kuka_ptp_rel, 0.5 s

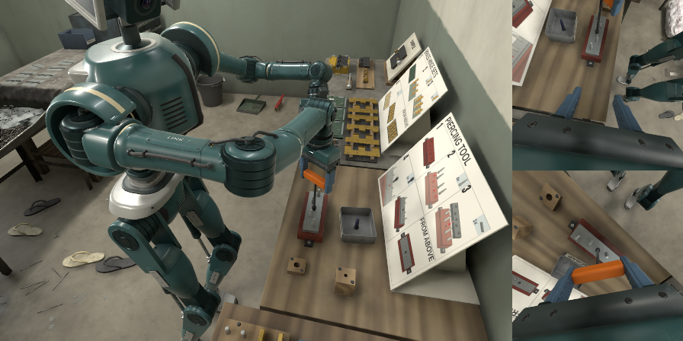R joints 87 6 -98 83 -92 83 -156, 451 37 970, 1 -2 -100, -80 60 -2, 79. L joints 26 58 -25 103 94 -85 116, 419 261 966, 1 -57 -82, -100 0 -1, 58. Torso joints 462. Base. Camera 498 -650 1548, -23 75 -62, 97 25 -6

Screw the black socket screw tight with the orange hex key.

R: PTP_REL {A1 -0.29, A2 -0.09, A3 0.48, A4 -0.25, A5 -0.11, A6 0.54, A7 29.66}
R: GRIP(65.3)
L: PTP_REL {A1 -0.02, A2 0.03, A3 0.02, A4 0.06, A5 0.01, A6 0.01, A7 0.03}
